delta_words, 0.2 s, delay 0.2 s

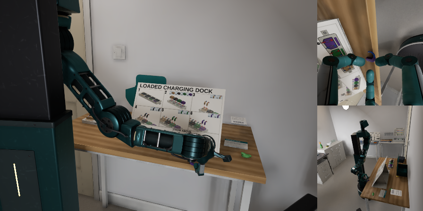R 150 423 741, -4 77 64, -78 37 -50, 26, tips 0 -21 137, 18 11 137, -19 11 137. Base. Camera 446, 1 27 96, 100 -3 0

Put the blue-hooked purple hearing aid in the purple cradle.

R left 4 down 2 away 1 tipaway 5 cw 5 tipleft 4 open 1t500500499i500500500m500500500 B500500500
